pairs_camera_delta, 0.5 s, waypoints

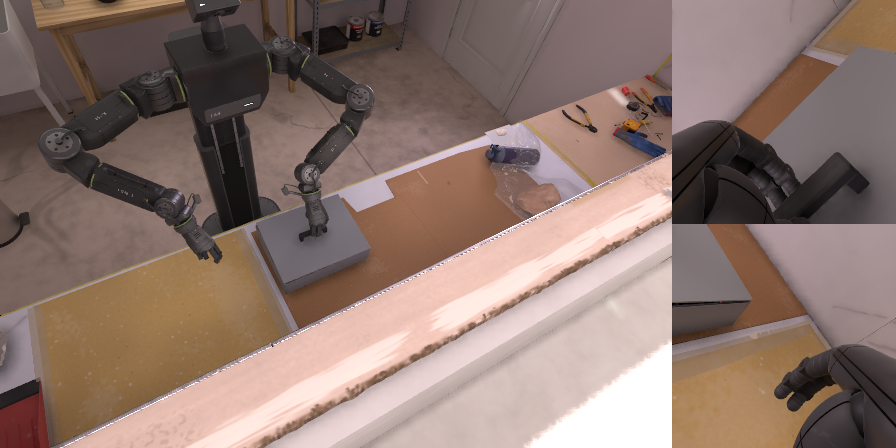R -386 87 1222, -7 56 83, 78 54 -30, 54, tips 12 6 105, 20 73 106, 6 72 106, -9 33 55, -18 33 50. L -76 23 1351, -5 60 79, -38 -75 54, 13, tips 13 -26 104, 20 -52 105, 5 -51 105, -9 -36 47, -18 -35 43. Base. Camera 1248, 7 -56 -83

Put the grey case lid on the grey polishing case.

R: position x=+0 y=+0 z=+0 grip=+1 thumb thumb_x=+0 thumb_y=+0 thumb_z=+0 index index_x=+0 index_y=+0 index_z=+0 middle middle_x=+0 middle_y=+0 middle_z=+0 ring ring_x=+0 ring_y=+0 ring_z=+0 little little_x=+0 little_y=+0 little_z=+0 | L: position x=-1 y=+3 z=+5 rotation rx=-0.2 ry=-0.1 rz=+0.5 grip=-13 thumb thumb_x=+2 thumb_y=-17 thumb_z=-6 index index_x=-2 index_y=+10 index_z=-3 middle middle_x=+0 middle_y=+8 middle_z=-4 ring ring_x=+0 ring_y=+1 ring_z=-1 little little_x=+0 little_y=+0 little_z=+0 | base forward=+0 left=+0 turn_left=+0.0
